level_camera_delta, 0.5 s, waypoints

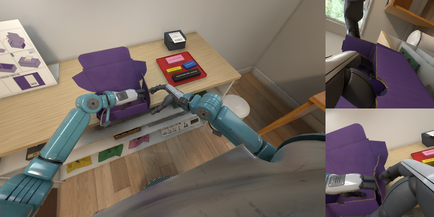R -41 422 305, -85 52 -9, -11 -1 99, 92, tips 15 -7 124, 22 100 126, 4 100 125. L -132 499 370, 11 85 51, -89 31 -32, 60, tips 12 -11 125, 21 -86 126, 4 -87 125. Base. Camera 528, 0 84 54, 100 0 0

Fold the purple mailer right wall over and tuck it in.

R500501501500500500499t500500500i501499500m500500500 L501507500500501499494t503497500i500503500m500505499 B500500500
